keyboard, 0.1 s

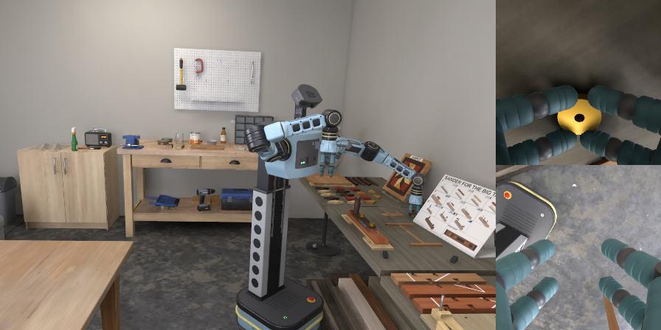R 335 312 1372, 0 100 0, -23 0 -97, 37, tips 18 -26 131, 19 26 131, -19 26 131, -19 -26 131. L 969 666 1851, 0 100 0, -44 0 -90, 6, tips 19 14 110, 19 -8 110, -19 -9 110, -19 9 110. Base. Camera 660, 1 21 98, 100 -4 0

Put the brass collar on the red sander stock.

L> x6 thumb 0 -3 -1 index 0 -1 -2 middle 0 -2 -2 ring 0 2 -2
